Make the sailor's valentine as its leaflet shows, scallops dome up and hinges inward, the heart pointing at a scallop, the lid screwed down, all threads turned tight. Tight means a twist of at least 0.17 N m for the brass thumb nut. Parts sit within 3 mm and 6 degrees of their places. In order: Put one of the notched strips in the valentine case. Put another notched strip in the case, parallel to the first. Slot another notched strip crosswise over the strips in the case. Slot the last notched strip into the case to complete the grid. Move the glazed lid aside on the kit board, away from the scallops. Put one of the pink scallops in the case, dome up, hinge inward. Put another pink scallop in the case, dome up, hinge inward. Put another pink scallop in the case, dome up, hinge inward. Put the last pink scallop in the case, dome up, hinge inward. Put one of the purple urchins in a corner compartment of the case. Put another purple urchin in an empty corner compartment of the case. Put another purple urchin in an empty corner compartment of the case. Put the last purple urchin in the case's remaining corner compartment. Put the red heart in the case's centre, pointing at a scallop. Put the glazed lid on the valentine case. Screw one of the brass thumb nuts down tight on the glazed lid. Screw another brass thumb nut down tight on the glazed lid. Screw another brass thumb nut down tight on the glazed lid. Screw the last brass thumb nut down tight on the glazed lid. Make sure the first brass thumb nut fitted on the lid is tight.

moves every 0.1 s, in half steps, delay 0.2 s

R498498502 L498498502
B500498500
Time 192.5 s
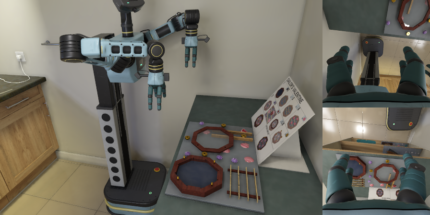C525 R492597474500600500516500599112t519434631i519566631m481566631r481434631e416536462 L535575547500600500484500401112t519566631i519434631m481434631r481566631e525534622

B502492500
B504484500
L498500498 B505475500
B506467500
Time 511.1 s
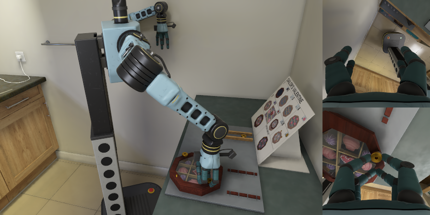C525 R534645404491600500501500400018t518483630i519518631m481505627r481494627e485537391 L497567619499600500526500403106t519561631i519439631m481439631r481561631e428535640

R510498515500634500500e494504499
R511498513500634500500
R513498511498632500500
R515498507498632500500
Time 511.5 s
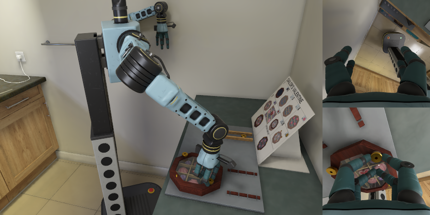C525 R535645407494600506429500429018t518483630i519518631m481505627r481494627e484537391 L497567619499600500526500403106t519561631i519439631m481439631r481561631e428535640

R517498504500632500500
R516498500500634498500
R516498496500634498500
R515498492498632500500e496504496
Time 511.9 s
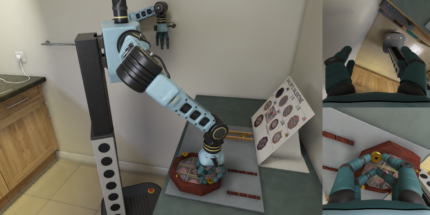C525 R538645409500600509400500501018t518483630i519518631m481505627r481494627e484537391 L497567619499600500526500403106t519561631i519439631m481439631r481561631e428535640

R513498489500632500500
R511498487500632500500
R508498483500634500500
R504498481500634500500
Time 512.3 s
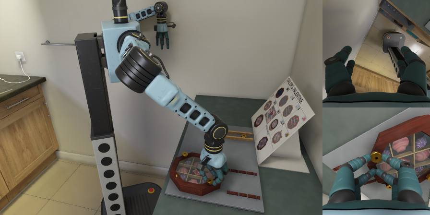C525 R541645407506600506430500572018t518483631i519517631m481505627r481494627e484537391 L497567619499600500526500403106t519561631i519439631m481439631r481561631e428535640

R500498482500634500500
R496498482498632500500
R492498483498632500500
R490498483500634500500e496504498
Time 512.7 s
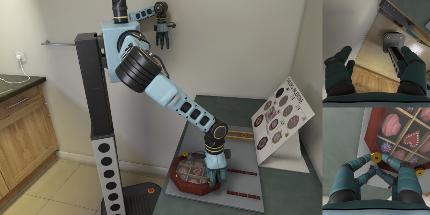C525 R543645404508600500503500600018t518483631i519517631m481505627r481494627e484537391 L497567619499600500526500403106t519561631i519439631m481439631r481561631e428535640

R486498485500626500500e494504497
R489498491500590500500
hold
hold
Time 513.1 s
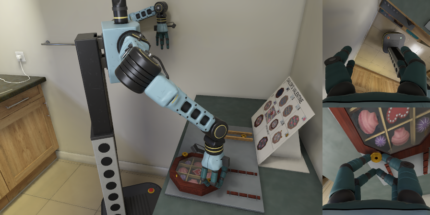C525 R541645401506600494571500570018t518483631i519518631m481505627r481494627e484538391 L497567619500600500526500403106t519561631i519439631m481439631r481561631e428536640

hold
hold
R498498500500496500500t500511496i499481492m500492496r500508496
R500498502500486500500t500504499i500493498m500497499r500503499
R503498506500448500500t500499500i500501500m500501500r500499500
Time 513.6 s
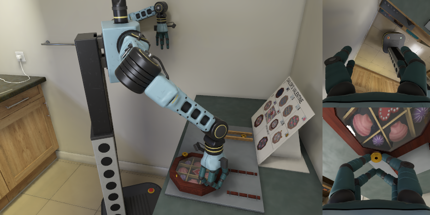C525 R541645400505600493579500561018t518483631i519518631m481505627r481494627e484538391 L497567619499600500526500403106t519561631i519439631m481439631r481561631e428535640

R507498511500406500500t500497500i500503500m500503500r500497500
R508498517500376500500t500495500i500505500m500505500r500495500
R506498520500364500500t500493500i500506499m500512502r500489502
R502498520500362500500t500496500i500504499m500513503r500488503
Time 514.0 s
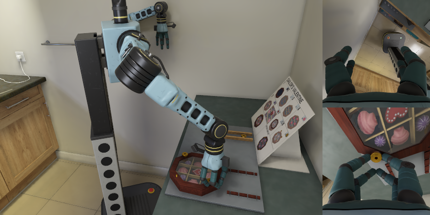C525 R542645401506600495561500579023t518481631i519520632m481507627r481492627e484537391 L497567619499600500526500403106t519561631i519439631m481439631r481561631e428535640

R498498520500362500500t500499500i500501500m500511503r500490503e498502498
R494498519502362500500m500507502r500493502e496504498
R490498519502362500500m500505501
R485500516502362500500
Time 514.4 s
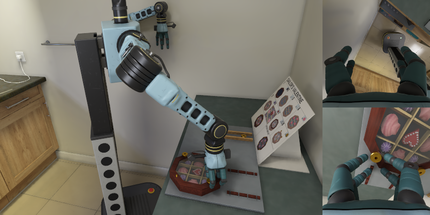C525 R543645405508600501484500599033t518475631i519525631m481519630r481481630e484537391 L497567619499600500526500403106t519561631i519439631m481439631r481561631e428535640

R483500514500362498500
R481500510500362498500r500499500
R479498506500362500500
R476498502500362500500
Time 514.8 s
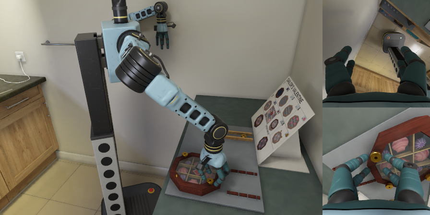C525 R541645408504600507417500555032t518476631i519524631m481524631r481477631e484537391 L497567619500600500526500403106t519561631i519439631m481439631r481561631e428535640

R478498498500362500500e498502498
R477500494502362500500e498502500
R481500490502362500500e498506498
R482500486500362500500
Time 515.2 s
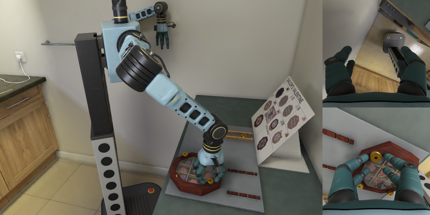C525 R537645409498600508403500476032t518476631i519524631m481524631r481476631e484537391 L497567619499600500526500403106t519561631i519439631m481439631r481561631e428535640

R486498483500362500500
R490498483500362500500
R492498481500362500500
R498500480500362500500
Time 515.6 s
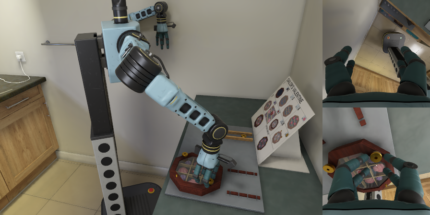C525 R534645406493600504452500412032t518476631i519524631m481524631r481476631e484537391 L497567619499600500526500403106t519561631i519439631m481439631r481561631e428535640

R502500480500362500500
R506500481500362500500
R510498483500362500500e498500498
R513498487500362500500e496504498
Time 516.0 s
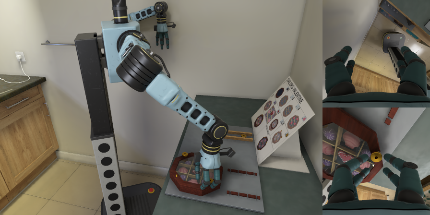C525 R534645403492600497532500405032t518476631i519524631m481524631r481476631e485537391 L497567619499600500526500403106t519561631i519439631m481439631r481561631e428535640

R515498490500362500500
R518500494500362500500
R516500496500370500500
R512500499500408500500
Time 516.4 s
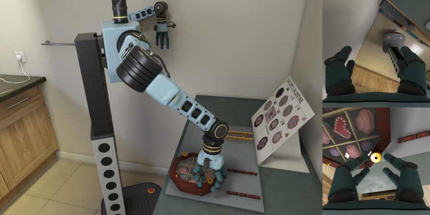C525 R536645400496600492591500459032t518476631i519524631m481524631r481476631e485537391 L497567619499600500526500403106t519561631i519439631m481439631r481561631e428535640

R506498499500452500500
hold
hold
hold
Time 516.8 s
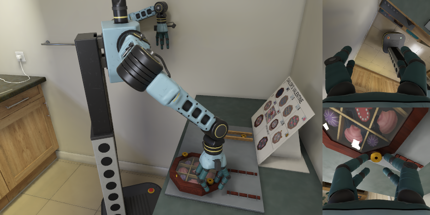C525 R539645400501600491598500519032t518476631i519524631m481524631r481476631e485536391 L497567619499600500526500403106t519561631i519439631m481439631r481561631e428535640

R496500500500502500500t500506500i500494499m500495500r500505500
R496500500500504500500t500510500i500494499m500490500r500510500
R496500500500506500500t500505500i500495500m500494500r500504500
R498498500500506500500t501500500i500496500m500496500r500504500
R498498500500510500500t500503499i500496499m500498499r500503499
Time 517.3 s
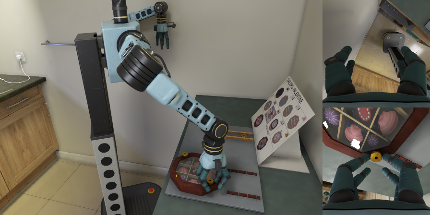C525 R539645400501600491598500519023t518481631i519520631m481520631r481480631e485536391 L497567619499600500526500403106t519561631i519439631m481439631r481561631e428535640

R496498500500516500500t500510497i500488496m500489496r500512496
R494500499500530500500t500516494i500481492m500482492r500519492
R490498499500548498500t500516494i500479491m500482492r500518492
R486498501500578498500t500516493i500477490r500513494
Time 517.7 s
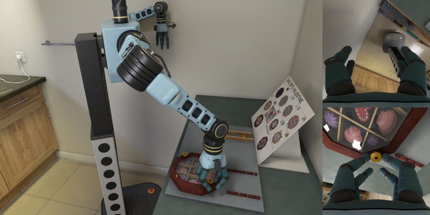C525 R539645400501600491599501513020t518482631i519518631m481514630r481486630e485536391 L497567619499600500526500403106t519561631i519439631m481439631r481561631e428535640

R482498504500606500500t500516494r500511495
R483498508500624500500
R483498512500632500500e498504498
R485498514500632500500e496506498
